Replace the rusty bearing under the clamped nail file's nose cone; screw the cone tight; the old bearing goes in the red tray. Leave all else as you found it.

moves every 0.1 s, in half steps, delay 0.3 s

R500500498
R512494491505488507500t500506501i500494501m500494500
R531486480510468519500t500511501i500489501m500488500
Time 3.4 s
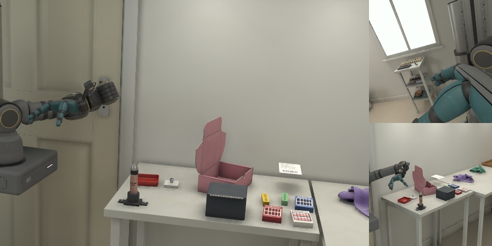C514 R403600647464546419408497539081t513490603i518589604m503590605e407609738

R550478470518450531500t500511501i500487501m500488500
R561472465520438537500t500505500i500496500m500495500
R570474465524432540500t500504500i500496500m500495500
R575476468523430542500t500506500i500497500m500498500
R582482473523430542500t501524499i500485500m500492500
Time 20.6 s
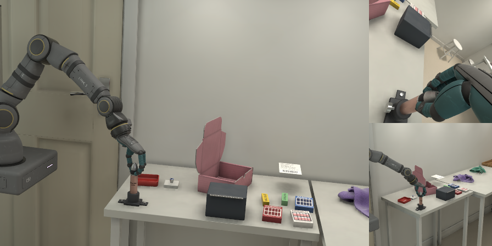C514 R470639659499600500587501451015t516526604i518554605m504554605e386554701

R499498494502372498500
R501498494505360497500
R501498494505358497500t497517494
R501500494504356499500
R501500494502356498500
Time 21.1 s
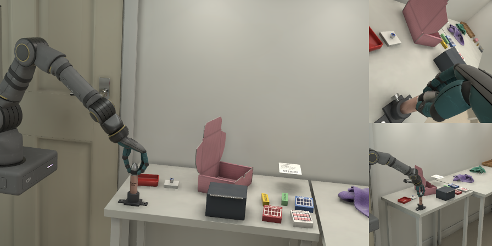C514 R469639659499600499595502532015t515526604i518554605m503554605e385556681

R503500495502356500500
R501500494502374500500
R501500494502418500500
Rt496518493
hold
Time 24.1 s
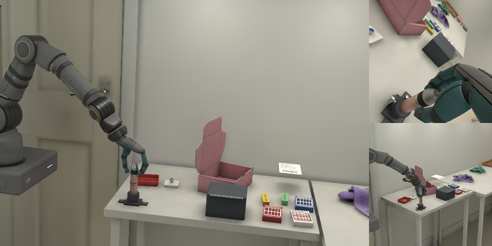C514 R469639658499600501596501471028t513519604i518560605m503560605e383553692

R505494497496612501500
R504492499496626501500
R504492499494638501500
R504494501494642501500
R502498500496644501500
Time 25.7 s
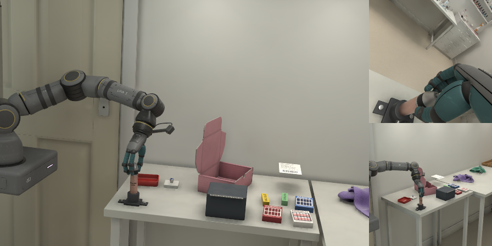C514 R470639658500600500451500413024t513521604i518558605m503557605e411586719

R498500498500482500500i500496500m500499500
R500500498500466500500t500505499i500499500
R500498500500444500500t501514496i500495498m500497498
R500498500500412500500t501519495i500491497m500495498
R498498500500384500500m500494498
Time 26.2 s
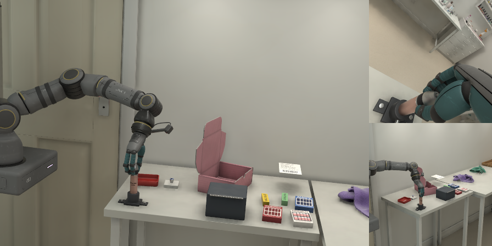C514 R470639658500600500461500408020t513522604i518554605m503554605e409584721

R498498498500368500500i499490497m501493498
R497500497500362500500t500517494
R497502497500370498500t500519493i499489496m501493497
R497502497500378498500
R498500498500388498500e442440366
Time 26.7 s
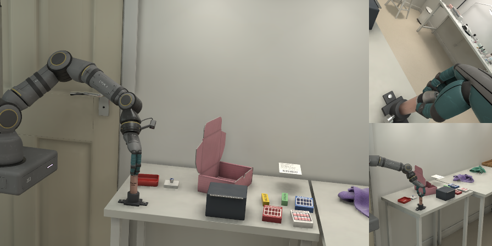C514 R470639659499600501538501407016t514525604i518554605m503552605e396566722

R498498498500398500500
R499498496500404500500
R499498496500402500500t498517494
R499498496502386498500
R501498496502372498500
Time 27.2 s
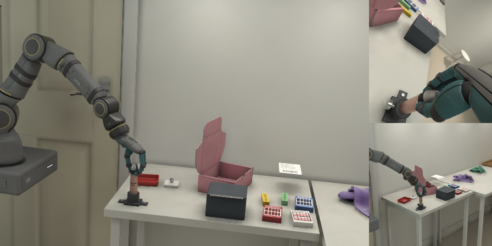C514 R469639659499600500593501464015t515526604i518554605m503553605e384553696

R501498496505360497500
R501498496504358499500
R501498496504356499500
R501498496504358501500
R501498494504358501500
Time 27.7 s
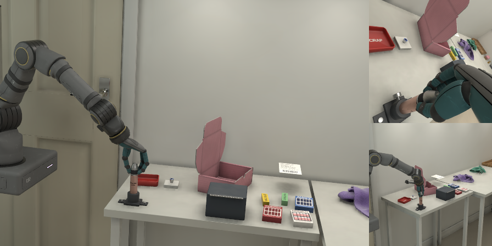C514 R469639659499600499586501551015t514526604i518554605m503553605e386559677

R501500496504376501500
R499500496502418500500
hold
hold
hold
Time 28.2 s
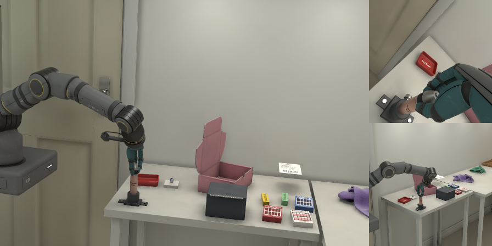C514 R469639658500600500510500600015t514525604i518554605m503553605e401580667

hold
Rt499511497i500493498m500496499
R500498498500504500500t500502500i500499500m500499500
R500498498500508500500t500499500i500501500m500501500
R500500498500516500500t500498500i500501500m500501500
R500500498502534500500t500498500i500501500m500502500
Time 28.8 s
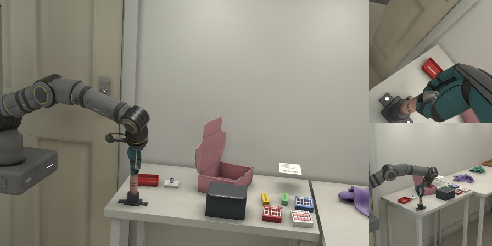C514 R469639658500600500505500600017t514525604i518555605m503554606e402581667

R500500498502556500500t500497500i500502500m500502500
R500498500500588500500t500497500i499504500m500504500
R500498500500616500500t500497500e433402542
R498498500500634500500
R498498500500642500500t499498500i500499500m500502500
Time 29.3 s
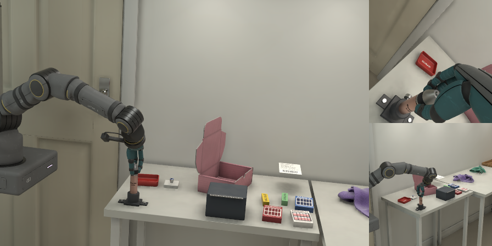C514 R470639658500600500534500594024t514521604i518558605m503557606e397573668

R498500500500644500500i500499500
R498500500500640500500
R498500500500628500500t499499500i500501500
R500500500498612500500
R502500500498600500500
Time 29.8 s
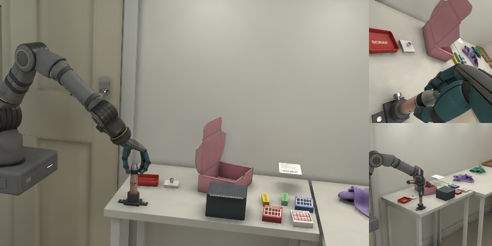C514 R469639658499600500598501521028t514519604i517559605m503560606e384556682

R504500501498594500500
R504500499498594500500
R504498499498598502500
R505496497496610501500e562568643
R504492499496626501500
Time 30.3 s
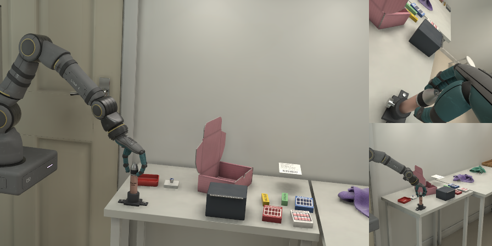C514 R469640658499600502585501448029t513518604i517560605m503560606e385554700

R504492499494636501500
R504494501496642501500
R504498501495642503500
R502500500498636502500
R500502500498596502500
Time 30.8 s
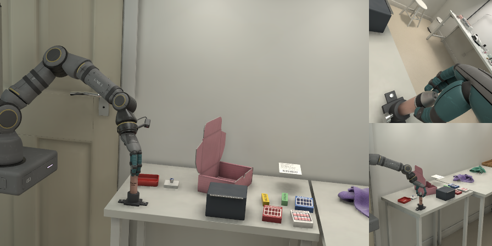C514 R470639658501600501512501401029t513518604i517560605m503560606e400571724

R498502500500552502500
hold
R498500500
hold
hold
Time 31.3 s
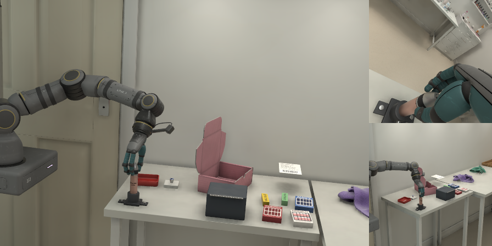C514 R470639658500600500451500413029t513518604i517560605m503560606e411586719

hold
R500498500500498500500t500503500i500498500m500496499
R500498500500496500500t500505500i500495500m500494499
R500498500500494500500
R500498500500494498500t500504500i500495500m500495500
R500500500500490498500t500504500i500495500
R500500500500484500500t500502500i500498500m501500500
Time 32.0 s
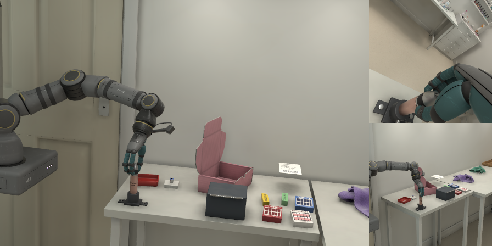C514 R470639658500600500452500412021t513522604i517556605m503555605e411585719

R500500500500466500500t500510497i500494498m501498499
R500500500500444500500t501517494i500490496m500495497
R500498498500412500500t501518493i500488495m500494497
R498498498500384500500t500511496i500493497m500496498
R498498498500366500500t500511497i499493498
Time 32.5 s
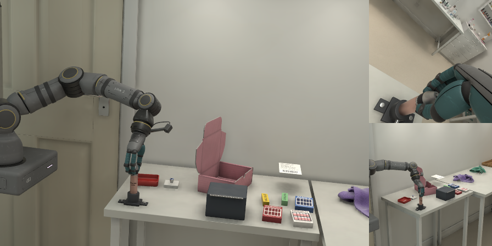C514 R470639658500600500468500405017t513525604i518554605m504554605e408582722

R496500499500362500500t501513496i499493498
R496502499500370500500t501516495i499492498m500496499
R496502499500380500500t501518494i500490497m500495499
R498500498500388498500t500517494i500489496
R498498498500398498500m501495498
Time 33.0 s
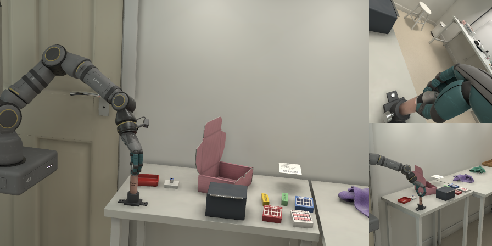C514 R470639659499600501555501416016t514525604i518554605m503554604e392561717

R499498496500404498500i499488496e462482387
R499498496500402500500
R501498496500390500500
R501498496502376498500t499515495m500494498
R501498496505364497500
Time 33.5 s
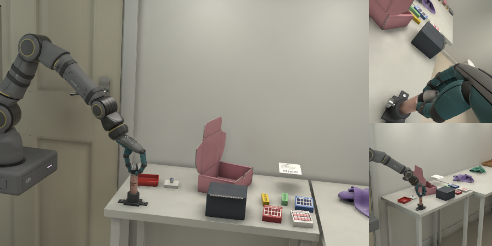C514 R469639659499600499597501477015t514526603i518555605m504554605e383553692

R501498496505358497500
R501498496504356499500
R501498494504358501500
R501498494502358500500
R501500494502372500500
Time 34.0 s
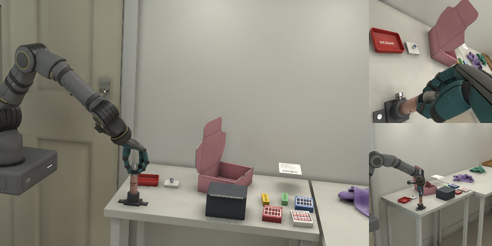C514 R469639659500600499575501566016t514525604i518554605m503553605e388562674

R499500496502414500500
R499500496502456502500
hold
hold
hold
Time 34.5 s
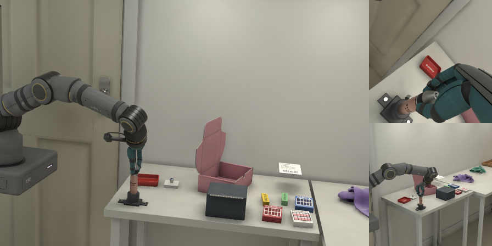C514 R469639658501600500506500600015t514525604i518554605m503553604e402581667

R500500498502504500500t499515495i499490497m501496498
R500500498500506500500t500507498i499496499m500498499
R500500498500512500500t500499500i500501500m499500500
R500500498500518500500m500501500
R500500498502534500500t500498500i500501500m500502500
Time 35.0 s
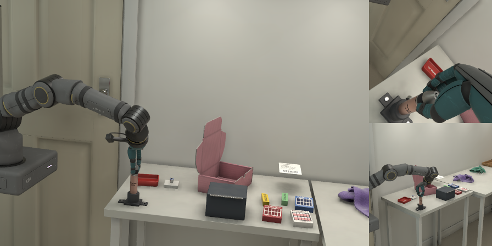C514 R469639658500600500505500600016t514525604i518554605m503553604e402581667

R500498498502556500500t500498500i500502500m500502500
R500498500502588500500t500497500i500503500m500504500
R500498500500616500500t500497500i500503500m500503500
R498498500500634500500i500502500m500503500
R498498500500642500500
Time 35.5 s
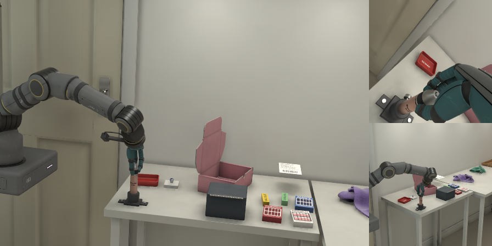C514 R470639658500600500534500594022t514522604i518557605m503556605e396573668

R498500500500642500500t499498500
R498502500500640500500m501501500
R498502500500628500500i499501500
R500500498498612500500
R502500500498600500500
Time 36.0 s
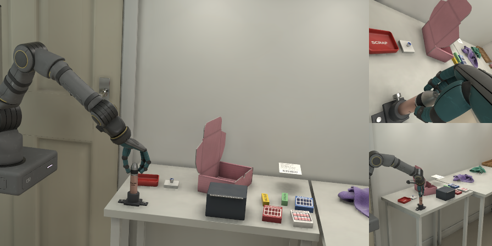C514 R470639658499600500598501522028t513519604i518559605m503559605e383556681

R504500501498596500500e529504609
R504498501498594500500
R502496498498598500500
R503494497498610502500
R505494497496626501500
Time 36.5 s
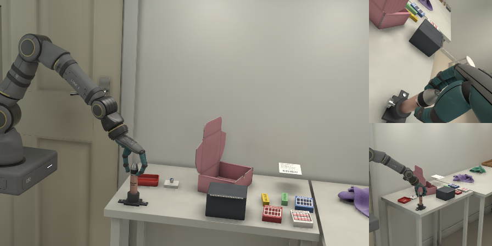C514 R469640659499600502585501447029t513519604i517560605m504560605e385554701

R506492499496636501500
R504494501494642501500
R502498500496644501500
R500502500497636503500
R500502500500596502500
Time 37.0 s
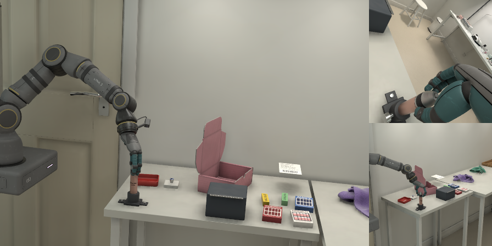C514 R470638658501600502512502401029t513519604i517560605m504560605e399570723

R498502500500552502500
hold
hold
hold
R500500498
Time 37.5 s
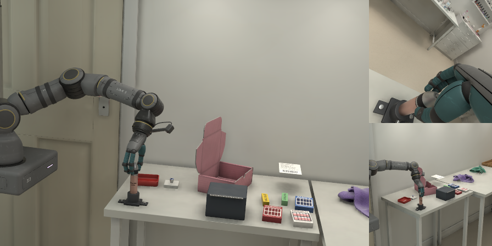C514 R470639658500600500450500413029t513519604i517560605m504560605e411584718

R500500498500498500500t500504500i500496500m500496500
R500500498500496500500
R500500500500494500500i500496500
R500500500502494500500t500503500i500496500m500496500
R500500500502492500500i500496500e498502510
R500500498500488500500t500500501i500498500m500496500e495498511
R500500498500474500500t500505499i500496499m500499500
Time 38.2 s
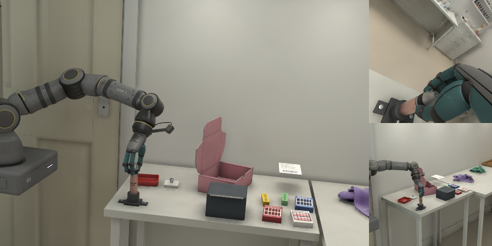C514 R470639658500600500452500412021t513522604i517556605m504555605e410584719

R500498500500456500500t501514496i500492497m500498499
R500498500500428500500t501520493i500488496m500496498
R500498500500398500500t501515495i500491497
R498498500500374500500t500513496i499491497m500495498
R497500497500362500500
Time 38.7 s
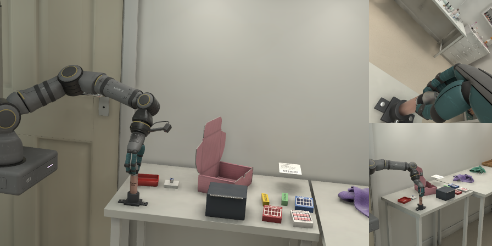C514 R470639658500600500474500403016t514525604i518553605m504554605e407580723

R497502497500364500500t500515495i499490497m500494498
R497502497500374500500t500517494i499489496
R497502497500384498500t499518494i500488496
R497500497500394498500
R497498495500402498500e456474379
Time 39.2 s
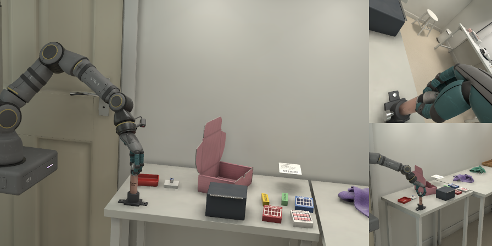C514 R470639659499600501562501422015t515525604i518553605m503553604e391559714

R497496495500406500500
R497498495502394500500
R499498494502378498500
R499498494505364497500
R501498494505358497500t497516494i498488496m501493497
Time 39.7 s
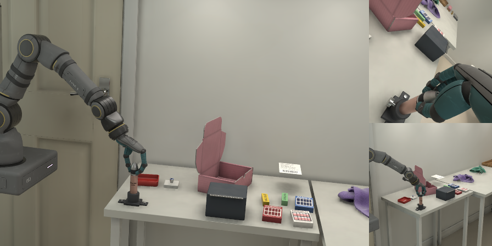C514 R469639659498600499599502484015t515526604i519553605m503554605e382553690

R501498494504356499500
R501498494502358498500
R502498492502358498500
R502498492502362500500
R501500494502396500500
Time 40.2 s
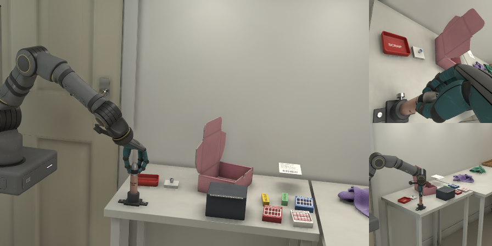C514 R469639659500600499566501575015t515525604i518552605m503553604e390564672

R501500494502440502500
hold
hold
hold
hold
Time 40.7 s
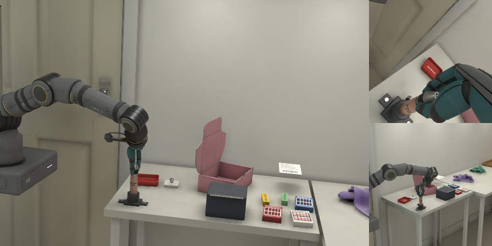C514 R469639658500600500504500600015t515526604i518553605m503553604e402582667

R500500498500500500500
hold
Rt496517494
R502500498
Rt497512496i499491497m500495498
R503500497502504500500t500503499i500497499m500498499
